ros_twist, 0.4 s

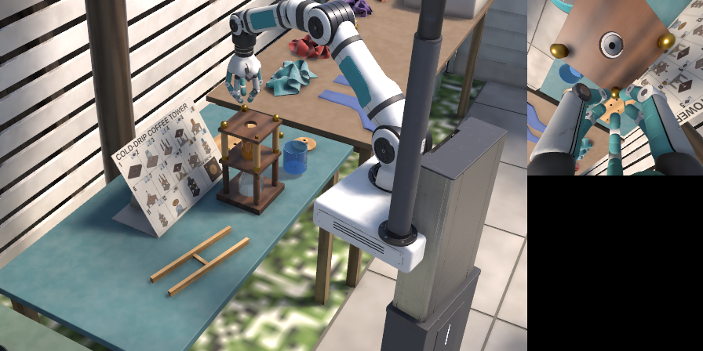R 716 -137 340, 0 0 -100, 100 -5 0, 31, tips 0 -24 146, 23 -7 147, 14 19 147, -14 19 147, -22 -7 147. Base. Camera -607 1284 1438, 53 -61 -59, -75 -66 0

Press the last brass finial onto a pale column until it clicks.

twist: {linear: {x: 0.004, y: 0.000, z: 0.034}, angular: {x: 0.00, y: 0.00, z: 0.00}}
gripper: {position: 0.045}
thumb: {thumb_x: 0.000, thumb_y: -0.016, thumb_z: 0.000}
index: {index_x: 0.016, index_y: -0.006, index_z: 0.000}
middle: {middle_x: 0.011, middle_y: 0.013, middle_z: 0.000}
ring: {ring_x: -0.010, ring_y: 0.014, ring_z: 0.000}
little: {little_x: -0.016, little_y: -0.005, little_z: 0.000}
cmd_vel: {linear: {x: 0.000, y: 0.000}, angular: {z: 0.000}}
